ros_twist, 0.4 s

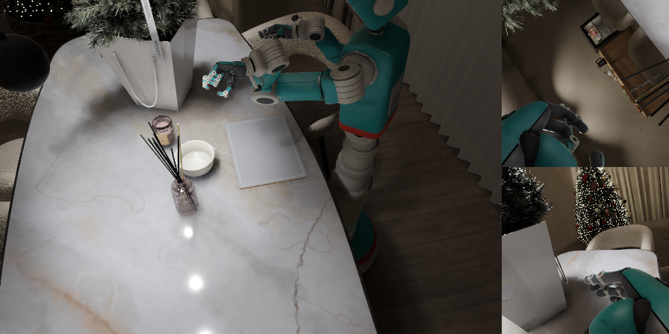R 397 -13 240, 49 81 -32, 85 -52 -1, 63, tips 10 -8 81, 14 69 82, 3 70 83, -8 70 80, -19 69 68. L 252 444 392, -6 96 -28, -97 -12 -19, 11, tips 11 -16 72, 11 -46 73, 4 -28 49, -6 -26 43, -14 -25 39. Camera -197 946 933, 37 -52 -77, -83 -55 -2

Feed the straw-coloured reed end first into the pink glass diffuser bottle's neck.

finished: true
